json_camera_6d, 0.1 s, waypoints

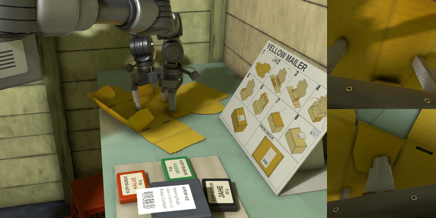R 32 -8 1250, 1 90 44, -30 42 -85, 0. L -43 -26 1311, 17 95 24, 79 -28 55, 110. Base. Camera 571, -1 -90 -44
{"right": {"position": [0.032, -0.008, 1.250], "rotation": [0.954, 0.120, -0.276, -0.301, 0.423, -0.855], "gripper": 0.000}, "left": {"position": [-0.043, -0.026, 1.311], "rotation": [-0.590, -0.100, 0.801, 0.790, -0.280, 0.546], "gripper": 0.110}, "base": [0.000, 0.000, 0.000]}

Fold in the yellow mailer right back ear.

{"right": {"position": [0.034, -0.004, 1.254], "rotation": [0.932, 0.148, -0.330, -0.362, 0.413, -0.836], "gripper": 0.000}, "left": {"position": [-0.043, -0.011, 1.318], "rotation": [-0.588, -0.105, 0.802, 0.791, -0.280, 0.544], "gripper": 0.110}, "base": [0.000, 0.000, 0.000]}
